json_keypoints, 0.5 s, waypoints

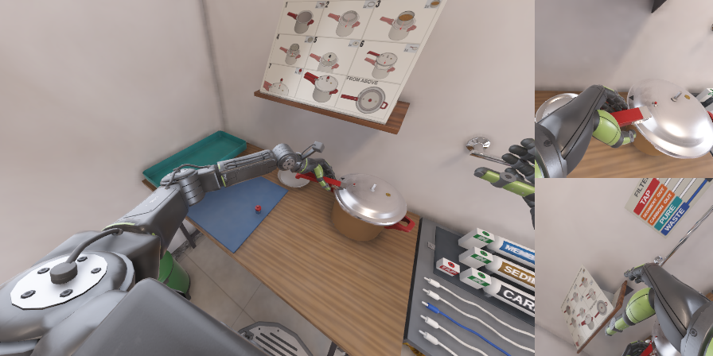R 457 -205 474, 59 79 16, 79 -61 10, 96, tips 15 -12 123, 21 106 124, 4 106 125, -13 107 122, -28 104 102. L 609 32 184, -3 -70 -71, -100 1 4, 45, tips 15 -17 124, 21 -77 125, 4 -77 125, -13 -77 121, -27 -81 109. Base. Head 26 44. Camera 97 36 645, 65 32 -69, 44 -90 0
{"right": {"points": [386.6, -299.8, 455.0, 411.5, -169.6, 468.0, 503.1, -239.9, 479.5], "thumb": [14.9, -12.0, 123.1], "index": [21.1, 105.6, 124.2], "middle": [3.9, 106.3, 125.3], "ring": [-12.5, 106.7, 121.6], "little": [-28.1, 104.4, 102.2]}, "left": {"points": [612.9, 115.7, 269.9, 576.3, 31.8, 185.6, 641.7, 31.4, 183.1], "thumb": [15.0, -16.8, 124.4], "index": [21.1, -77.2, 125.5], "middle": [3.9, -77.2, 125.4], "ring": [-12.6, -77.4, 121.4], "little": [-27.1, -80.6, 109.4]}, "base": [0.0, 0.0, 0.000], "head": [0.451, 0.762]}

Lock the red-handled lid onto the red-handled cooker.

{"right": {"points": [386.4, -299.9, 455.0, 411.3, -169.7, 468.1, 502.8, -240.0, 479.6]}, "left": {"points": [637.2, 123.7, 278.4, 566.0, 46.4, 197.7, 677.3, 32.2, 191.4], "thumb": [15.0, 7.2, 124.4], "index": [21.2, -100.6, 125.6], "middle": [4.0, -99.6, 125.3], "ring": [-12.7, -101.7, 121.6], "little": [-28.0, -99.8, 105.0]}}
